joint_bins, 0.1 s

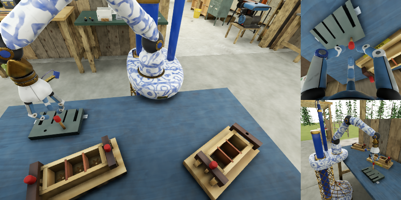R joints 60 36 3 86 -2 57 -87, 333 -443 147, 0 0 -100, 86 50 0, 33, tips 0 -24 147, 21 12 147, -21 13 147. Torso joints 592. Base. Camera 721 -135 570, -68 15 -72, 17 99 4

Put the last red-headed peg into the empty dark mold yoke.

128 129 128 128 128 127 128 60 128 128 128 128 128 128 128 128 128 128 128 128 128
